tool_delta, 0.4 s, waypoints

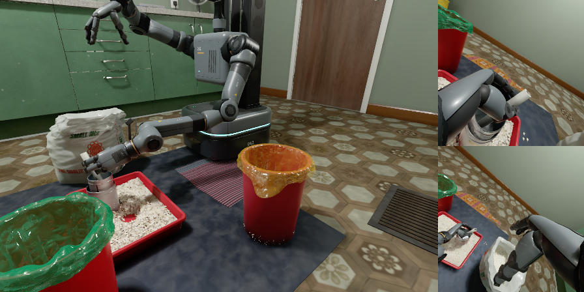R -404 -37 922, 0 100 0, -79 0 -61, 96, tips 17 -13 122, 29 106 124, 6 107 125, -18 107 121. L -445 355 698, -87 42 24, 27 -1 96, 15, tips 16 -29 123, 25 -60 125, 6 -61 124, -13 -42 57. Camera 556, 0 39 92, 100 1 0

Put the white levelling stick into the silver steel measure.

R500500500500500500500 L494500502500500500486t503480494i499511496m500510496r500500500
